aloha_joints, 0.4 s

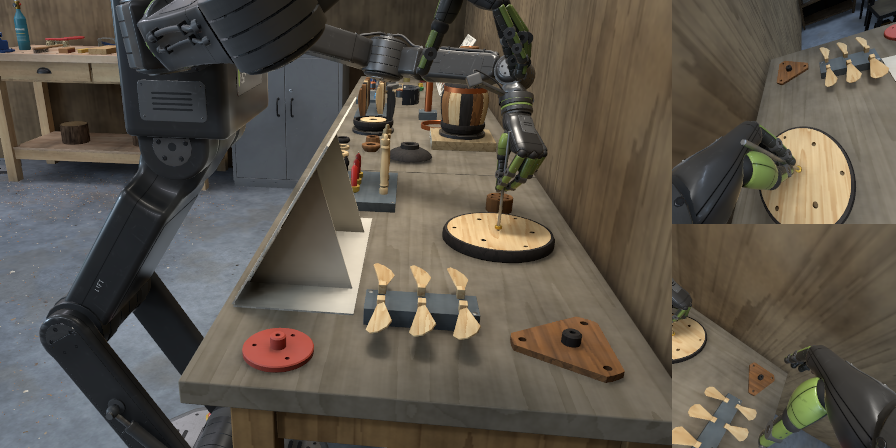R joints 98 54 -66 120 -104 98 -118, 448 -204 375, 0 0 -100, 100 0 0, 96, tips 15 -12 123, 21 106 124, 4 106 125, -13 107 122, -28 104 102. L joints 71 30 -72 64 95 -71 -30, 562 134 118, -25 5 -97, -46 88 16, 0, tips 16 -43 124, 24 -51 125, 6 -48 125, -10 -41 61, -22 -40 55. Torso joints 455. Base. Camera 373 -1008 464, -11 93 -36, 99 12 1
[1.243, 0.519, -1.255, 1.111, 1.661, -1.247, -0.532, 0.00, 0.016, -0.043, 0.124, 0.024, -0.051, 0.125, 0.006, -0.048, 0.125, -0.010, -0.041, 0.061, -0.022, -0.040, 0.055, 1.713, 0.944, -1.155, 2.099, -1.823, 1.711, -2.064, 1.00, 0.015, -0.012, 0.123, 0.021, 0.106, 0.124, 0.004, 0.106, 0.125, -0.013, 0.107, 0.122, -0.028, 0.104, 0.102, 0.455, 0.000, 0.000, 0.000]

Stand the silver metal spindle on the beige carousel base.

[1.243, 0.519, -1.255, 1.111, 1.661, -1.247, -0.532, 0.30, 0.015, -0.025, 0.125, 0.023, -0.070, 0.125, 0.006, -0.070, 0.125, -0.011, -0.041, 0.064, -0.022, -0.040, 0.058, 1.713, 0.944, -1.155, 2.099, -1.823, 1.711, -2.064, 1.00, 0.015, -0.012, 0.123, 0.021, 0.106, 0.124, 0.004, 0.106, 0.125, -0.013, 0.107, 0.122, -0.028, 0.104, 0.102, 0.455, 0.000, 0.000, 0.000]
